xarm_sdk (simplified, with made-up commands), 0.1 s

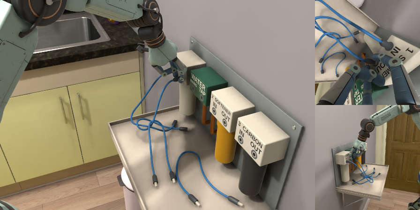R 543 350 1050, 40 5 -92, 91 13 40, 31, tips 0 29 103, 19 10 147, -19 10 147. Camera 270 -487 1564, 20 79 -58, 97 -26 -2
arm.set_servo_cartesian([542.8, 349.7, 1050.2, 156.3, 0.4, 97.8])
arm.set_gripper_position(188)
arm.move_thumb(0.0, 28.7, 102.9)
arm.move_index(18.6, 10.1, 146.6)
arm.move_middle(-18.6, 10.1, 146.9)

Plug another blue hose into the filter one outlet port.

arm.set_servo_cartesian([532.6, 349.0, 1047.2, 150.4, 0.1, 96.8])
arm.set_gripper_position(186)
arm.move_thumb(0.0, 28.4, 102.1)
arm.move_index(19.0, 10.2, 147.0)
arm.move_middle(-18.8, 9.9, 146.2)
